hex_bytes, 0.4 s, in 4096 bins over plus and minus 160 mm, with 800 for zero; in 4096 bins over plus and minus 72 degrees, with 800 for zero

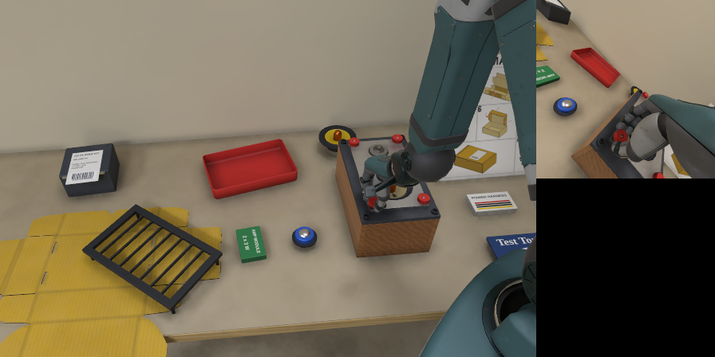R 192 693 653, 0 100 0, -21 0 98, 18, tips 15 29 125, 24 62 126, 6 63 125. Base. Camera 839, -2 69 72, 100 3 0

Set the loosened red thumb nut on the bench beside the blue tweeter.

800800800800800800FC280C84B7E27F47D77EE8017FC7EC800800800
